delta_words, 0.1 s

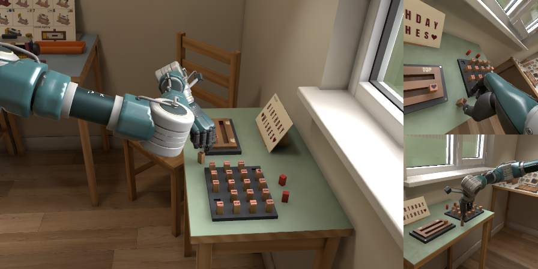R 19 629 933, 0 100 -2, 78 -1 -62, 11, tips 15 28 124, 15 65 125, 7 44 74, -10 41 66, -21 39 60. Base. Camera 687, 2 53 85, 100 -3 0

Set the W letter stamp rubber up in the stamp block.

R right 1 down 3 away 1 tipaway 1 cw 2 close 1t500500500i500500500m500500500r500500500l500500500 B500500500
